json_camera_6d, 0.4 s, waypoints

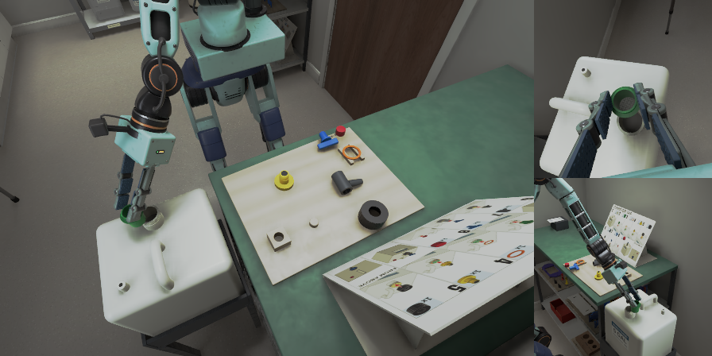R -290 58 588, -38 86 35, -76 -50 40, 35. Base. Camera 597, -3 -58 -81
{"arm": {"position": [-0.290, 0.058, 0.588], "rotation": [-0.521, 0.113, -0.846, -0.764, -0.505, 0.403], "gripper": 0.035}, "base": [0.000, 0.000, 0.000]}

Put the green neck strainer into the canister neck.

{"arm": {"position": [-0.272, 0.043, 0.597], "rotation": [-0.520, 0.113, -0.847, -0.764, -0.506, 0.401], "gripper": 0.000}, "base": [0.000, 0.000, 0.000]}
